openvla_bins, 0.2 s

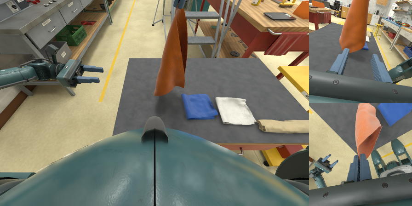R 65 -260 297, -21 64 74, 89 45 -13, 2. L -223 -112 456, 100 6 8, 0 81 -58, 49. Base. Head 0 54. Camera 1299, 0 -58 -81

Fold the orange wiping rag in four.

127 129 127 120 142 148 0 128 128 128 128 128 128 115 128 128 128 128 128
